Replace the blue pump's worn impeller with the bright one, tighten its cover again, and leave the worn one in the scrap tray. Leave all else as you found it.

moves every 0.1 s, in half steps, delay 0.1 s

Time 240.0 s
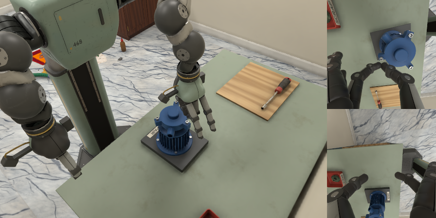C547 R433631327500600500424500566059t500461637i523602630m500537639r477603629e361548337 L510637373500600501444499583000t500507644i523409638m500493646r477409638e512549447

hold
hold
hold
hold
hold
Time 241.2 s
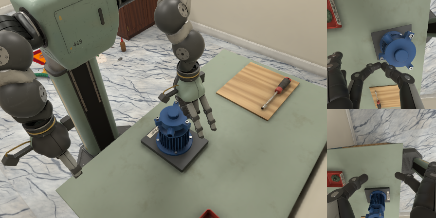C547 R433631328500600500425500566059t500461637i523602630m500537639r477603629e361548337 L511637374500600500444500583000t500507644i523409638m500493646r477409638e513549448

hold
L498520504
L495538503
R502498503 L498540504
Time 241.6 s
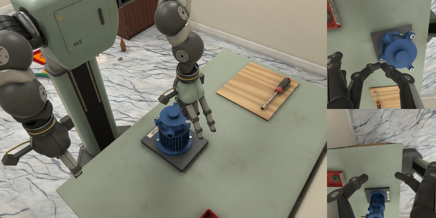C547 R433631328500600500425500566059t500461637i523602630m500537639r477603629e361548337 L510641374500600500444500583000t500507644i523409638m500493646r477409638e514552447

L499528503500508500500
L499516506502546499500
L499516506503588501500t500495498i500499500m500505499r500499499e486488493
L499514506503608501500t500490496i500501501m500513495r500501500
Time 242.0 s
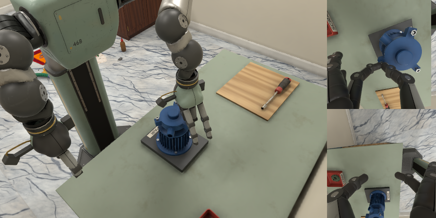C547 R433631328500600500425500566059t500461637i523602630m500537639r477603629e361547337 L510643373501600499474501597000t500507644i523409638m500494644r477409638e513550447

L499514506504612500500t500487495i500506503m500517493r500503502
R501498502 L499514506504612500500i500507504r500507504
L499512506502612499500i500507504r500507504e477480494
L502512506502612499500i500506503m500517493r500506504e478480495
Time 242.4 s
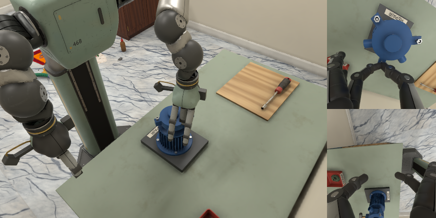C547 R433631328500600500425500566059t500461637i523602630m500537639r477603629e361548337 L510643373500600500554500584000t500506644i523415641m500494644r477414641e508545447

L502512506502612499500t500487494i500506503m500518492r500506503e488494493
L500514504503612501500i500505502e500508493
L502514503504612500500i500503502r500502501e500510493
L502514503503614498500i500502501r500502501e500508493
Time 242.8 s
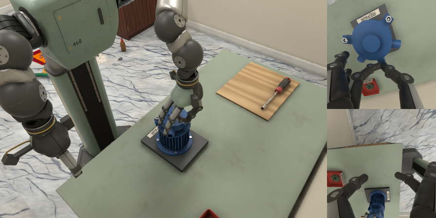C547 R433631328500600500425500566059t500461637i523602630m500537639r477603629e361547337 L510643374500600500599500517000t500506644i523421644m500494644r477420644e507543446

L502514503502612499500r500502501e501508494
L502514503502612499500e502508496
L501512502502612499500e501510494
L501512502502612499500r500501500e500508493
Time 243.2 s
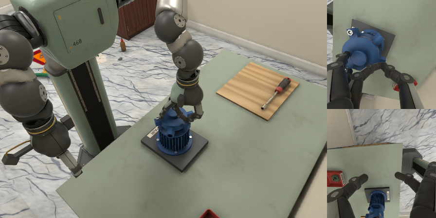C547 R433631328500600500425500566059t500461637i523602630m500537639r477603629e362548337 L510643374500600500579500439000t500506644i523422645m500494644r477422645e507543446

L499514503502614499500e498506494
L499514503502614499500t500491497i500499500m500513496r500499499e501508494
L499512503502612499500t500495498i500495498m500507498r500495497e503510493
L499514503502612499500i500491496r500491496e501508494
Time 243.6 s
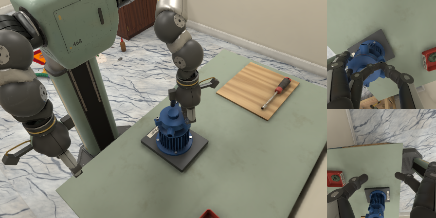C547 R433631328500600500424500566059t500461637i523602630m500537639r477603629e361547337 L510643374500600500507500400000t500506645i523421644m500494645r477421644e506543446

L499514503502612499500i500491495r500490495e500506496
L499512503502612499500i500492495r500492496e500506496
L499514503502612499500i500494496r500495497e504510495
L499512503502612499500t500494498m500509498e504508495
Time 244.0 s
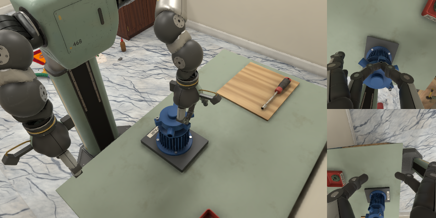C547 R433631328500600500425500566059t500461637i523602630m500537639r477603629e361548337 L510643374501600500424501435000t500506644i523410639m500494644r477410639e506543446

L499512503503614501500t500493497i500499500m500510497r500499499e502506496
L499512503503612501500t500492497i500502501m500511497r500501501e492498495
L499512503500612500500t500491496i500504502m500512496r500503502
L498512504500612500500t500490496m500513495r500504502
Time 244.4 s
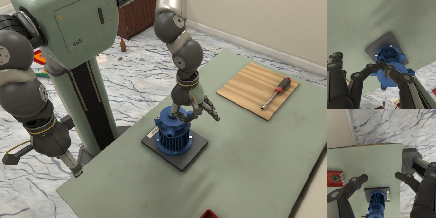C547 R433631328500600500425500566059t500461637i523602630m500537639r477603629e361547337 L510644374500600500401500512000t500506645i523412640m500494645r477411640e504541446

L498512504502606499500i500504502m500515494
L498512504502568499500t500489495i500504503m500516494r500504502
L498512504501526502500t500488494i500505503m500517493r500505502
Lt500487494i500505503m500518492r500506503
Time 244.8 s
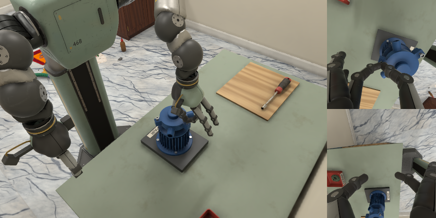C547 R433631328500600500425500566059t500461637i523602630m500537639r477603629e361547337 L510644374501600500413501550000t500506645i523416642m500494645r477416642e500538446

Lr500505503
L498510504i500504502r500504502
L497496502
L497484502500492500500
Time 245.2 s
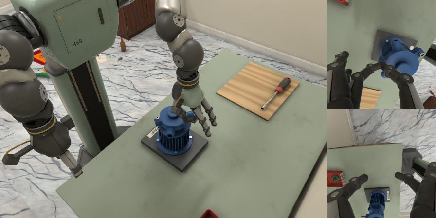C547 R433631328500600500425500566059t500461637i523602630m500537639r477603629e361547337 L510643374500600500414500550000t500506645i523420645m500494645r477421645e500538446

L499484503500454500500i500502501
L499492506498412501500
L499498506498392501500i500501500
L502500503498390501500
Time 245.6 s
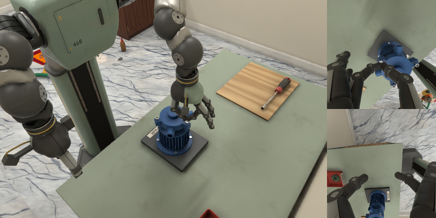C547 R433631328500600500425500566059t500461637i523602630m500537639r477603629e361547337 L510641374500600500400500498000t500506645i523422645m500494646r477422645e504540447

L499500503498390501500
L498500501498390501500
L498500501500390500500t500491495i500503501m500514493r500504502
L499500503500390500500t500497498i500506502m500504498r500506503
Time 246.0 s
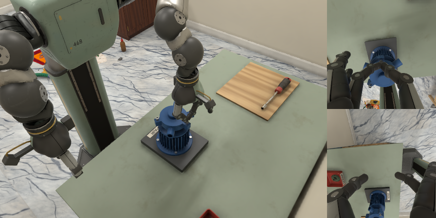C547 R433631328500600500425500566059t500461637i523602630m500537639r477603629e361547337 L510641374500600500434500425000t500506645i523423645m500494646r477422645e509546447

L500500504498390501500t500499499i500498499m500503499r500498499
L500502504498388501500i500491496m500503499r500491496
L499502503498388501500i500488494r500488494e510524494
L499500503498390501500i500490495r500490495e501510494
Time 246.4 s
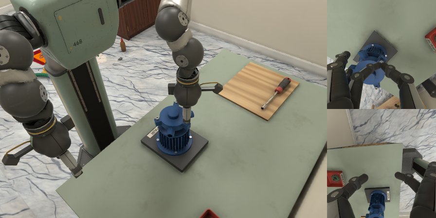C547 R433631328500600500425500566059t500461637i523602630m500537639r477603629e361547337 L510642374500600500511500401000t500507645i523418643m500493646r477418643e513551447

L499498503497390499500i500493496r500493496e497502495
L498498504500390500500i500495498r500495497e497504495
L499498506498390501500i500497498e497502495
L500500504498390501500m500503499e500504496
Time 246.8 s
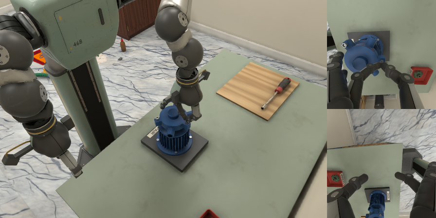C547 R433631328500600500425500566059t500461637i523602630m500537639r477603629e361548337 L510642374500600500586500450000t500507645i523410639m500493646r477410639e513551447

L502500503498388501500e500504496
L499500503498388501500e497500495
L499498503498390501500i500499500e497502495
L498498504498390501500e498504497
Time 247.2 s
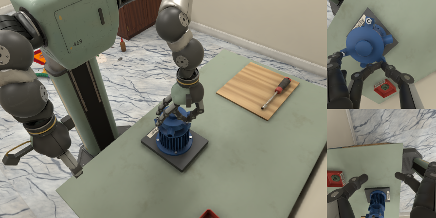C547 R433631328500600500425500566059t500461637i523602630m500537639r477603629e361547337 L510642374500600500598500521000t500507645i523410638m500493646r477410639e513551447

L499500506498390501500e498502497
L500498504498390501500e500504496
L500498504498390501500e500504496
L499500503498388501500e500506496
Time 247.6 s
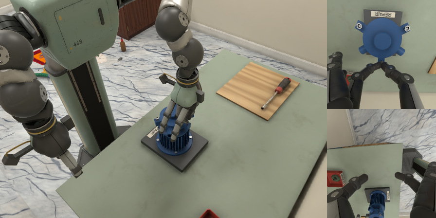C547 R433631328500600500425500566059t500461637i523602630m500537639r477603629e361548337 L510642374500600500551500586000t500507645i523409638m500493646r477410639e513552447

L499498503497390499500e498504494
L498498504498390501500e497500495
L498500504498390501500e500506496
L499502503498396501500
